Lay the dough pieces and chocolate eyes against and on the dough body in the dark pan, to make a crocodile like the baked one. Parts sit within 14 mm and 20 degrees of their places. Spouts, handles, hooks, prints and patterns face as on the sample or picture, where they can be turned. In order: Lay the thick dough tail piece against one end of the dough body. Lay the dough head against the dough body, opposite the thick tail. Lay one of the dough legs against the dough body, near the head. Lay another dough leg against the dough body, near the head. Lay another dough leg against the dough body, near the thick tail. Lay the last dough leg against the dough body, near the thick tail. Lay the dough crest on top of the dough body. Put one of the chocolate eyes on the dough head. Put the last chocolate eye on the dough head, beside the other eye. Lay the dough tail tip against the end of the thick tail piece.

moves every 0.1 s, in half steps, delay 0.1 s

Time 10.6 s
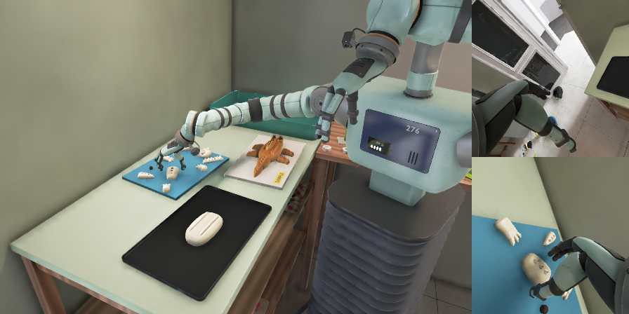C528 R447642495500598521400500498062t513502605i518576605m503576605e522603541 L546550377500600500574500568081t513510603i518411604m503410605e631515360

R504518498
hold
hold
hold
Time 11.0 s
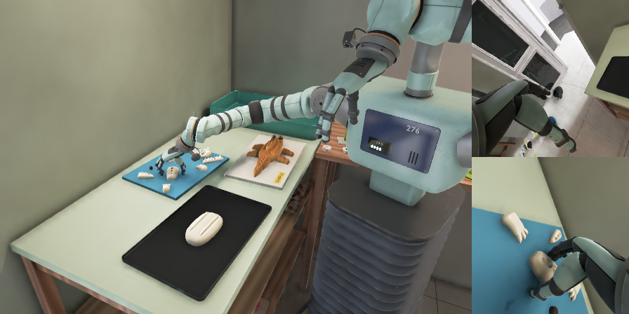C528 R447646494499598521400500498062t513502605i518577605m503576605e523605540 L546550377500600500574500568081t513510603i518411604m503410605e631515360

hold
R503494501t500505500i500495500m500495500
R503490501
Rm500495500
Rt500504500i500495500m500495500
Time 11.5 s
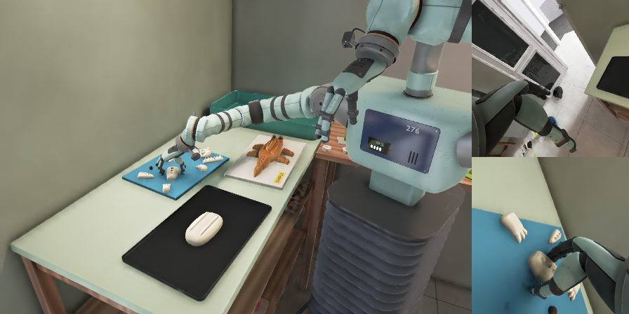C528 R447645494500598521400500498054t513506605i517573605m503572605e523605540 L546550377500600500574500568081t513510603i518411604m503410605e631515360

Rt500504500i500495500m500495500
Rt500504500i500495500m500495500
Rt500504500i500495500m500495500
Rt500504500i500495500m500495500
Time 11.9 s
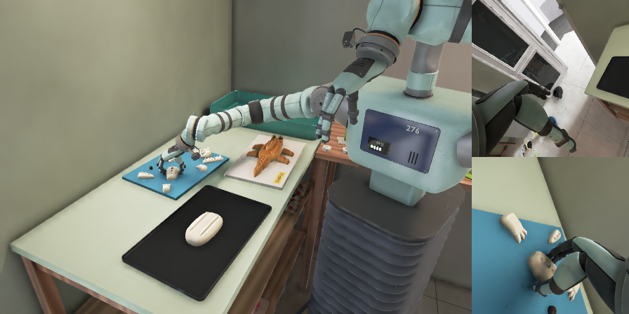C528 R447645494500598521400500498044t513510605i517567605m504566605e523605540 L546550377500600500574500568081t513510603i518411604m503410605e631515360

Rt500504500i500495500m500495500
Rt500504500i500495500m500495500
Rt500499500i500495500m500500499
Rt500501500i500499500m500499500
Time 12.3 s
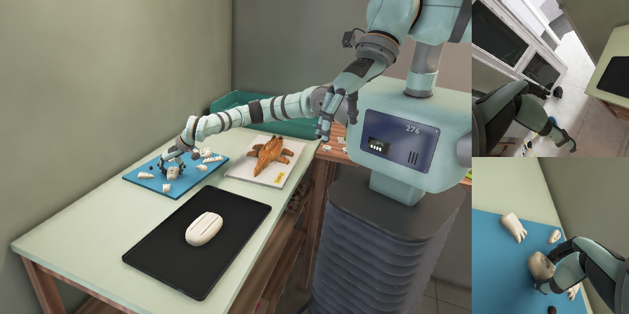C528 R447645494500598521400500498038t513512605i517562606m504563606e523605540 L546550377500600500574500568081t513510603i518411604m503410605e631515360

Rt500506499i500498499m500498499
Rt500509499i500497499
Ri500496499m500497499
hold
R502492499i500495499
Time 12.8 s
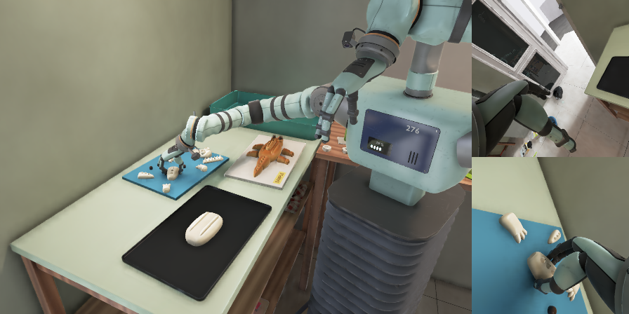C528 R447645494500598521400500498036t513513604i518561605m504562605e523605540 L546550377500600500574500568081t513510603i518411604m503410605e631515360

R502482499m500496500
R504466498
R506448493
R509436481500502500500
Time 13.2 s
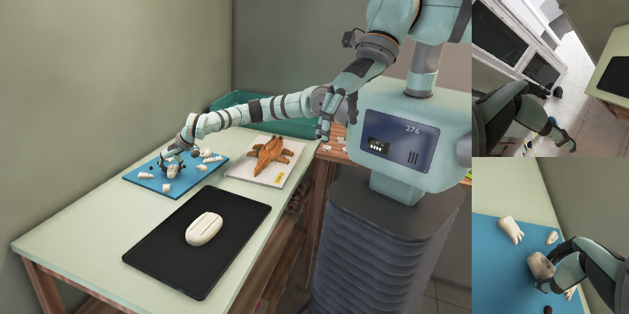C528 R447640494500598521400500498034t513514604i518560605m503561605e521602541 L546550377500600500574500568081t513510603i518411604m503410605e631515360

R517442452500506500500
R522454423500512500500t501507499
R527468409500516500500
R527480404500516500500
